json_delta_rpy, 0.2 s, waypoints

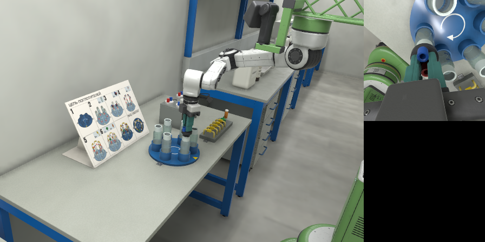R 682 262 976, 0 0 -100, 90 -43 0, 15. Base. Camera 80 1342 1583, 46 -78 -42, -83 -54 10

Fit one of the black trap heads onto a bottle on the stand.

{"arm": {"position": {"x": 0.2, "y": 0.0, "z": -11.4}, "rotation": {"roll": 0.0, "pitch": -0.1, "yaw": 0.0}, "grip": 0.10}, "base": {"forward": 0.0, "left": -0.1, "turn_left": 0.0}}
